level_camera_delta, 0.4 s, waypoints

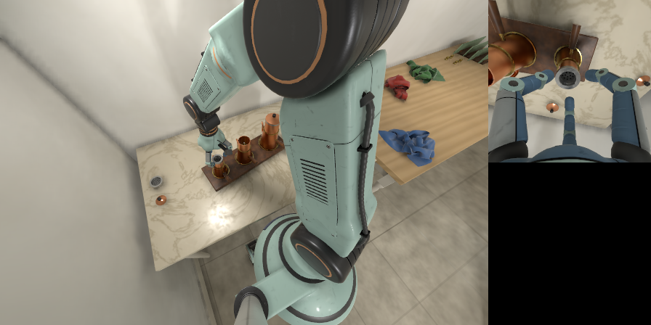R -114 547 358, 0 100 -1, -96 0 -27, 56, tips 0 -36 146, 31 18 146, -31 18 146. Base. Camera 701, 0 86 51, 100 0 0

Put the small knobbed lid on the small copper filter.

R431485462500500500501t500500500i500500500m499500500 B500500500
